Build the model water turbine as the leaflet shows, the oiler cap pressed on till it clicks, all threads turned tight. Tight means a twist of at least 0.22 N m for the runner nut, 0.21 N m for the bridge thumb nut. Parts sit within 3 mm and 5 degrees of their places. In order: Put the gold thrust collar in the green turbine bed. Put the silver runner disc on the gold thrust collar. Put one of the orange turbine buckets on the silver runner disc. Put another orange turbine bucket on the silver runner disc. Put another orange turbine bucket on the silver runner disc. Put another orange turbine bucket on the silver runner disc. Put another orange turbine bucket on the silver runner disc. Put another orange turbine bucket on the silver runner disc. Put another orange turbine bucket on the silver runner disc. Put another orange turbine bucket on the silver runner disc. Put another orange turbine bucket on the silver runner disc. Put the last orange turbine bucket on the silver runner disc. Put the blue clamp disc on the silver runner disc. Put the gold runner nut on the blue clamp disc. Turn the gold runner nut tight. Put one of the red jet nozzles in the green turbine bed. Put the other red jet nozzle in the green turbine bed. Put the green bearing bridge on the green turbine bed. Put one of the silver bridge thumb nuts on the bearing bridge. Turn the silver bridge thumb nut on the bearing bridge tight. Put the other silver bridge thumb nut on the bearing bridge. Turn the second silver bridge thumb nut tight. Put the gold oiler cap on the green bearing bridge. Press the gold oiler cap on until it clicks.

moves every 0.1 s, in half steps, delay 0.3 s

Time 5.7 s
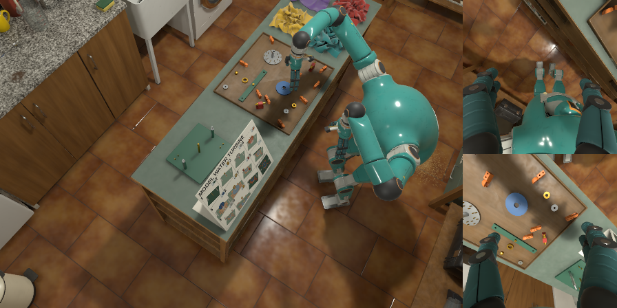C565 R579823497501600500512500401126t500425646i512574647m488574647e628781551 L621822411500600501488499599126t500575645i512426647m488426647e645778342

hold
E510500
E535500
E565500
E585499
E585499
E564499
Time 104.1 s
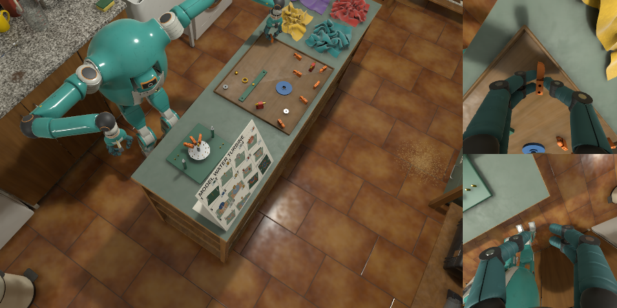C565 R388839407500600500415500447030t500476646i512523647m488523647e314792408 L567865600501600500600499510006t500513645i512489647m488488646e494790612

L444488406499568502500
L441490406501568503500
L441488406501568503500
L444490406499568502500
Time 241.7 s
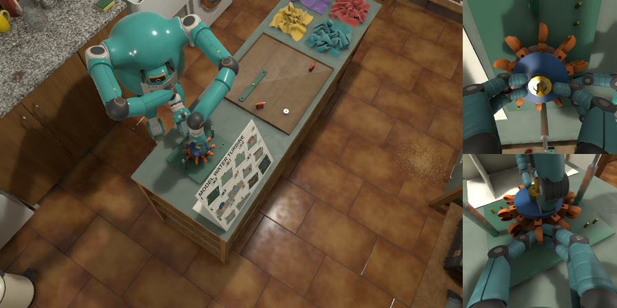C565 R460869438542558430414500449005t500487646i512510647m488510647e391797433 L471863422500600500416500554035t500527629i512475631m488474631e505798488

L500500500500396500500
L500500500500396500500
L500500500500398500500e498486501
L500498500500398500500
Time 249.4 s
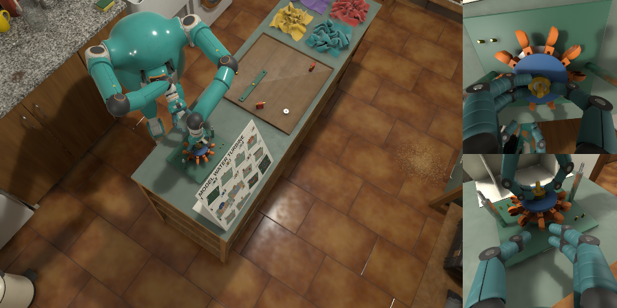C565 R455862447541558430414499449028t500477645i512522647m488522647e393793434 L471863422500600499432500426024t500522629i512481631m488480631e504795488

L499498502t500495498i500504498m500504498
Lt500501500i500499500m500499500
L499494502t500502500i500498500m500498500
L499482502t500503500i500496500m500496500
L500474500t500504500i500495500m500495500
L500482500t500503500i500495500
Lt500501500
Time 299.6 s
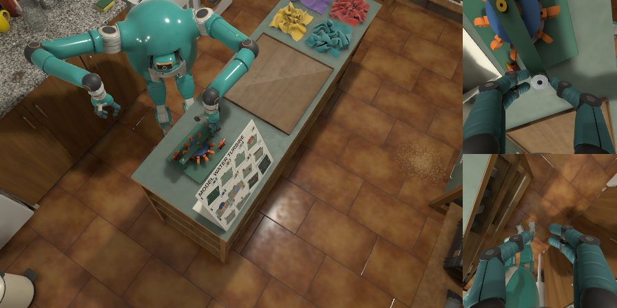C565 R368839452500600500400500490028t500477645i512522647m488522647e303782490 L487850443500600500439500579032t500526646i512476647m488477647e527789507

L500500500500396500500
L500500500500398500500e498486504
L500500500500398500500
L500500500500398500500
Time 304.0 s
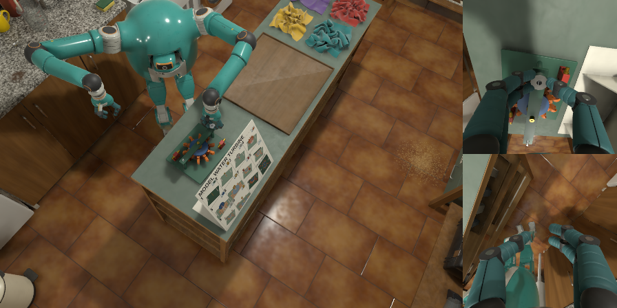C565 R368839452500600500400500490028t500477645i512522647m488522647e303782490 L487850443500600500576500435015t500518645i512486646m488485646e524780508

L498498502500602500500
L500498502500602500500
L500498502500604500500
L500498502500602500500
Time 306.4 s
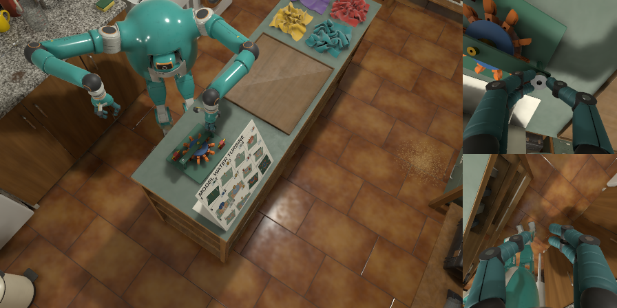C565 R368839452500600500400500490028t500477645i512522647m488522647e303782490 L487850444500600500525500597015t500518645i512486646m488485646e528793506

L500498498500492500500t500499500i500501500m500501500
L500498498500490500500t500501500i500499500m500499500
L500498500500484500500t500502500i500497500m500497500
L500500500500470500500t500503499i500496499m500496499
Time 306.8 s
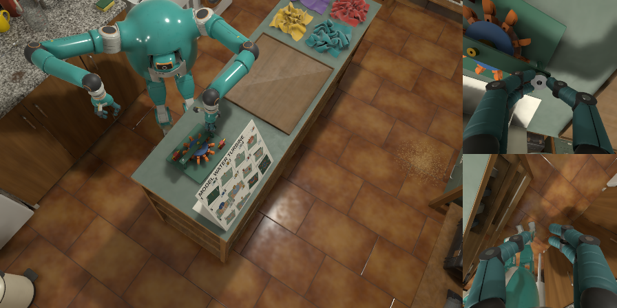C565 R368839452500600500400500490028t500477645i512522647m488522647e303782490 L487850444500600500523500597017t500519645i512485647m488484646e528793506

L500500500500452500500t500504500i500493500m500495500e498492500
L500500500500428500500t500505500i500492500m500495500
L500500500500408500500t500502500i500495500
L500500500500398500500i500498500
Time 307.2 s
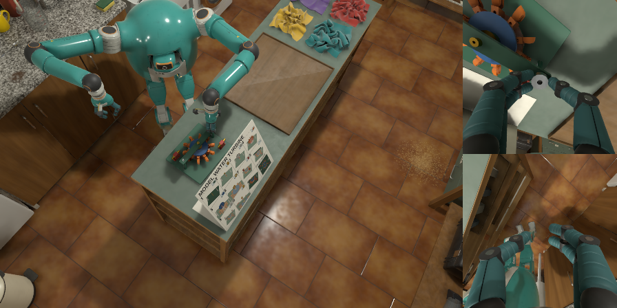C565 R368839452500600500400500490028t500477645i512522647m488522647e303782490 L487850443500600500501500600025t500523645i512481646m488480646e528792506

L500500500500398500500e498486502
L500500500500398500500
L500498500500396500500
L500498500500396500500
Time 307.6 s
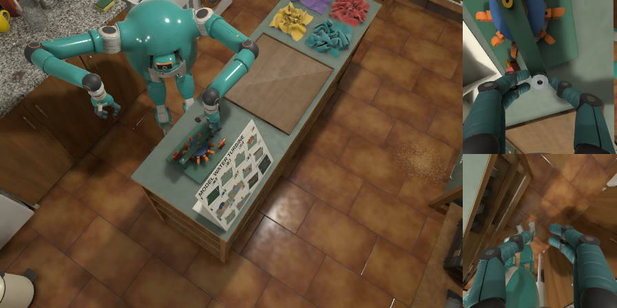C565 R368839452500600500400500490028t500477645i512522647m488522647e303782490 L487850443500600500434500575031t500525645i512476646m488477646e527790507

L500500500500398500500
L500500500500398500500
L500500500500398500500e496486502
L500500500500398500500
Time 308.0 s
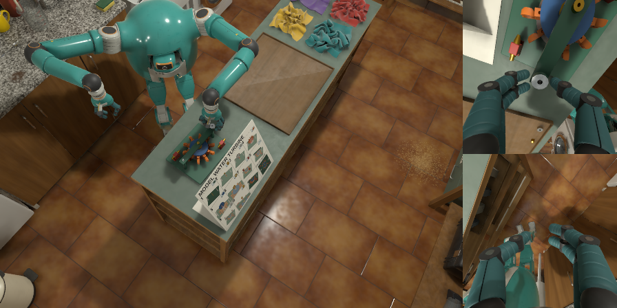C565 R368839452500600500400500490028t500477645i512522647m488522647e303782490 L487850443500600500400500506031t500525645i512476646m488477646e527788507

L500500500500398500500
L500502500500398500500
L500500500500396500500
L500500500500398500500e494482501
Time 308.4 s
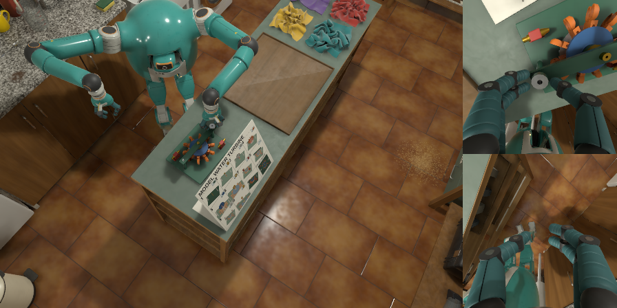C565 R368839452500600500400500490028t500477645i512522647m488522647e303782490 L487850443500600500424500435031t500525645i512476646m488477646e526786507

L500500500500398500500
L500498500500398500500
L500498500500398500500
L500500500500398500500
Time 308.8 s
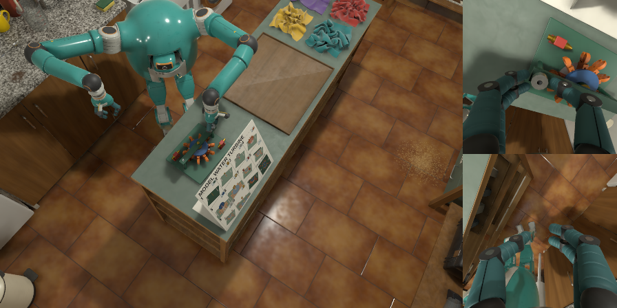C565 R368839452500600500400500490028t500477645i512522647m488522647e303782490 L487850443500600500492500400031t500525645i512476646m488477646e525783507

L500500500500396500500
L500500500500398500500
L500500500500398500500e492484501
L500500500500398500500
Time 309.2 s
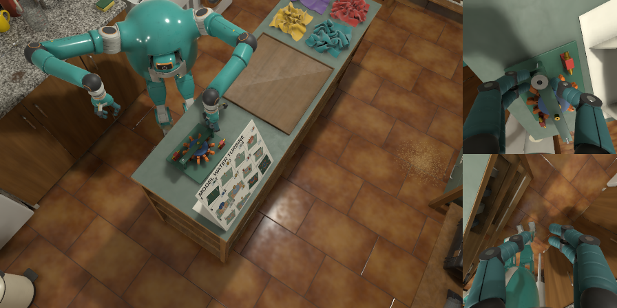C565 R368839452500600500400500490028t500477645i512522647m488522647e303782490 L487850443500600499564499424031t500525645i512476646m488477646e524781508

L500500500500398500500
L500502500500398500500
L500498500500400500500e492482503
L500500502500418502500
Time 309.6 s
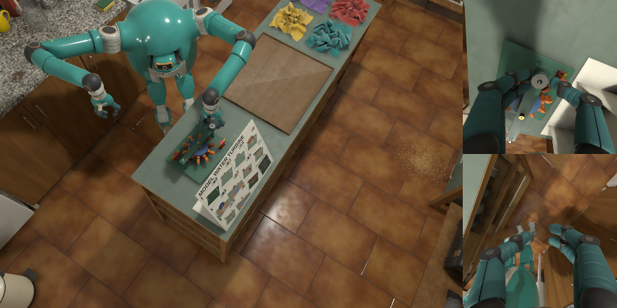C565 R368839452500600500400500490028t500477645i512522647m488522647e303782490 L487850443500600500600500491031t500525645i512476646m488477646e523778508

L500500500500442500500
L500500500500470500500
L500500500500490500500
hold
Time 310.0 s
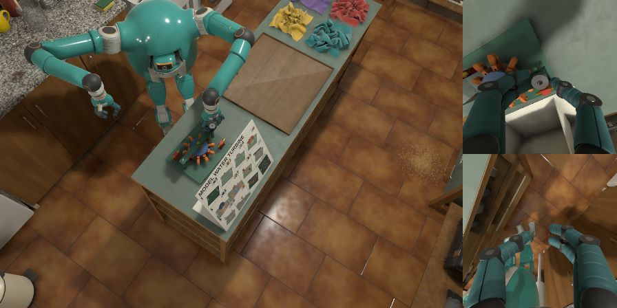C565 R368839452500600500400500490028t500477645i512522647m488522647e303782490 L487850444500600500587500550031t500525645i512476646m488477646e521775508

hold
L500500500500502500500t500496500i500504500m500503500
L500500500500504500500i500505500m500504500
L500500500500504500500t500496500
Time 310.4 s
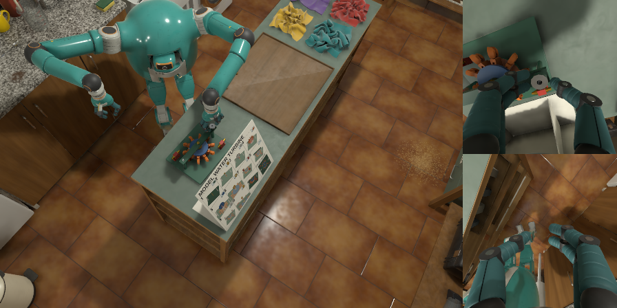C565 R368839452500600500400500490028t500477645i512522647m488522647e303782490 L487850444500600500584500554031t500525645i512476646m488477646e521775508

L500500500500504500500t500496500i500505500m500504500
L500500500500506500500t500496500i500505500m500504500
L500500500500508500500t500501500i500505500m500504500
L500500500500508500500t500501500i500505500m500499500
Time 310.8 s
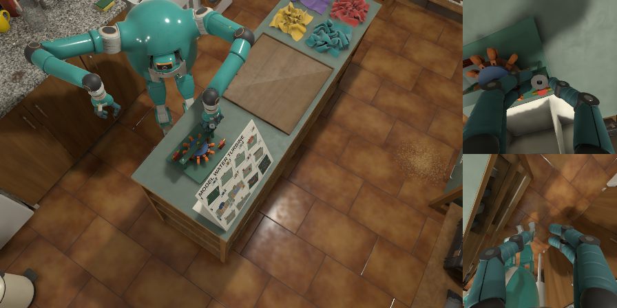C565 R368839452500600500400500490028t500477645i512522647m488522647e303782490 L487850444500600500586500551022t500521645i512481646m488481646e521775508

L500500500500512500500t500489496i500507497m500506498
L500500500500528500500t500477491i500514494m500514495
L500500500500548500500t500476489i500515493m500516494
L500500500500572500500t500480491i500514494m500514495
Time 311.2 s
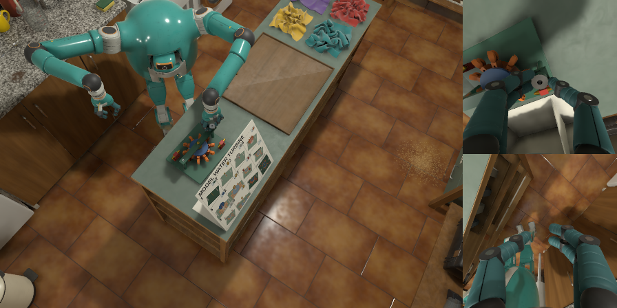C565 R368839452500600500400500490028t500477645i512522647m488522647e303782490 L487850444500600500589500545020t500520645i512485647m488482646e522775508

L498500500500592500500t500480491i500515494m500515495e504506500
L498500500500600500500t500478490i500516493m500516494
L498500500500602500500i500517493m500517494
L498500500500602500500t500475488i500519492m500519493
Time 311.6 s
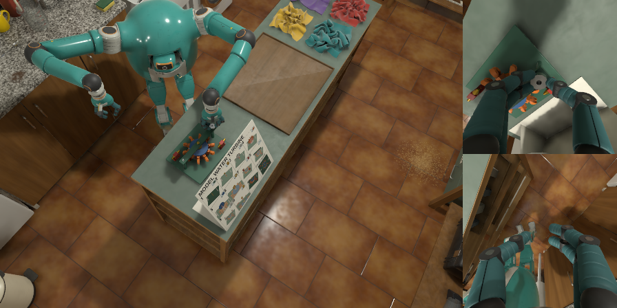C565 R368839452500600500400500490028t500477645i512522647m488522647e303782490 L487850444500600499600500495016t500518645i512485646m488483646e523777508

L498500500500602500500t500472486i500521491m500521491
L498500502500602500500
L498500502500604500500
L498500502500602500500e502508498
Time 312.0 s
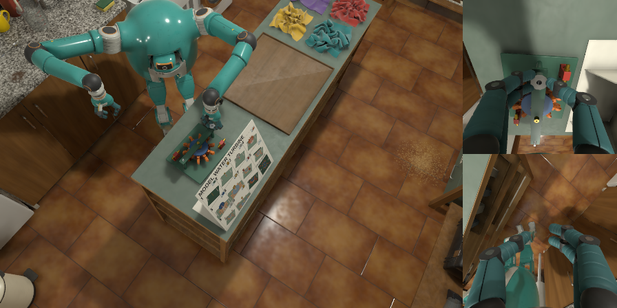C565 R368839452500600500400500490028t500477645i512522647m488522647e303782490 L487850443500600499568500427016t500518645i512485646m488484646e524780508

L498500502500602500500
L500500502500602500500
L500500502500604500500
L500500502500604500500
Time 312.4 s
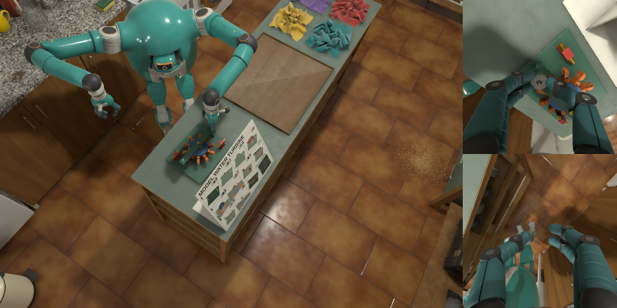C565 R368839452500600500400500490028t500477645i512522647m488522647e303782490 L487850443500600499498499400015t500518645i512485646m488484646e525783507

L500500502500602500500
L500500502500602500500e502504500
L502500502498602500500
L502500502498602500500
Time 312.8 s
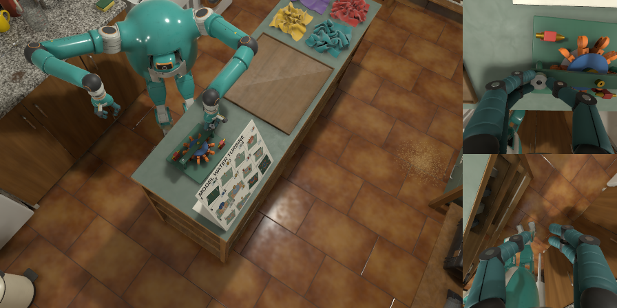C565 R368839452500600500400500490028t500477645i512522647m488522647e303782490 L487850443499600500428499431015t500518645i512485646m488484646e526786507

L502500502500602498500
L502500500500602498500
L502500500500602500500
L502500500500602500500e502504500
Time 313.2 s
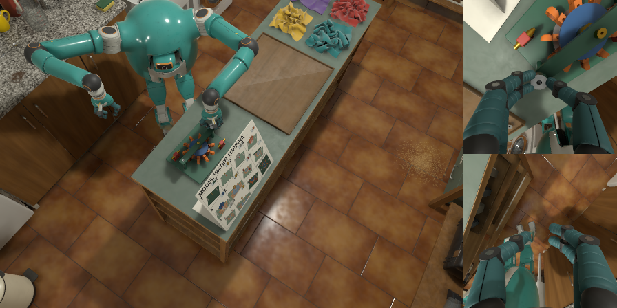C565 R368839452500600500400500490028t500477645i512522647m488522647e303782490 L486850443500600499400500501015t500518645i512485646m488484646e527788507

L502500500500602500500
L502500500500602500500
L502500498500602500500
L502500498500602500500
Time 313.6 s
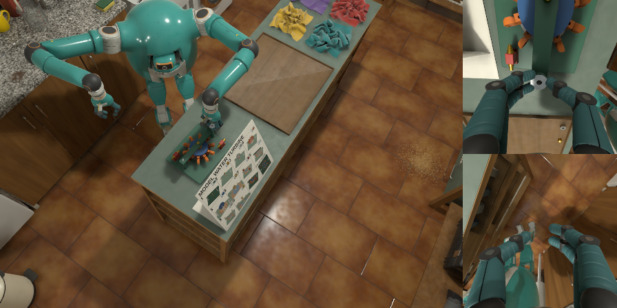C565 R368839452500600500400500490028t500477645i512522647m488522647e303782490 L486850444500600499429500571015t500518645i512485646m488484646e527790507

L502500498500600500500
L502500498500582500500e500500500
L500500498500558500500
L500498498500530500500
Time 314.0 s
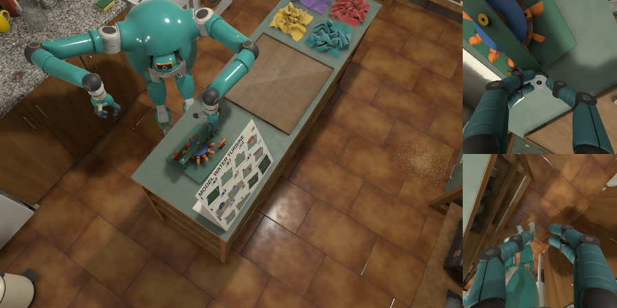C565 R368839452500600500400500490028t500477645i512522647m488522647e303782490 L487850444500600499498501600015t500518645i512485646m488484646e528793506

hold
hold
L500500498500496500500t500479490i500516493m500516493
L500500498500494500500t500492497i500506498m500506498
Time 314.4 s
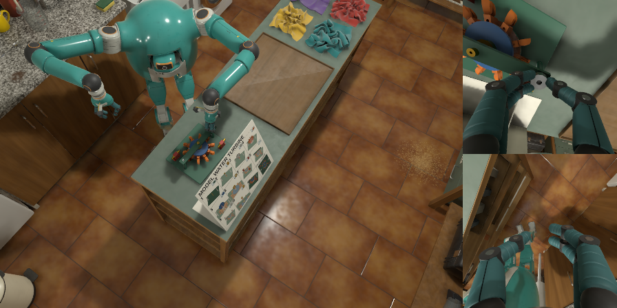C565 R368839452500600500400500490028t500477645i512522647m488522647e303782490 L487850444500600500525501597015t500518645i512485646m488484646e528792506

L500498498500490500500t500501500i500499500m500499500
L500500498500484500500t500502500i500498500m500498500
L500500498500470500500t500502500i500497500m500497500
L500500500500452500500t500503500i500496500m500496500
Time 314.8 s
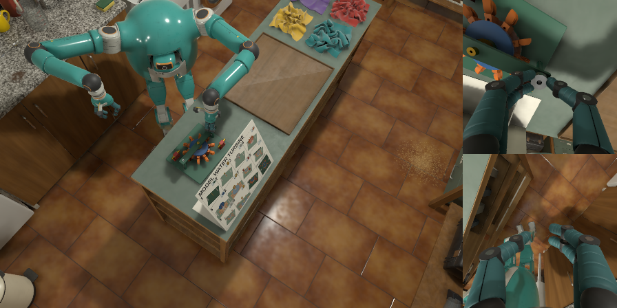C565 R368839452500600500400500490028t500477645i512522647m488522647e303782490 L487850444500600500521501598018t500519645i512485646m488483646e528792506

L500500500500428500500t500504500i500493500m500495500
L500500500500408500500t500504500i500493500
L500500500500400500500t500501500i500496500
L500500500500398500500i500499500e498484504
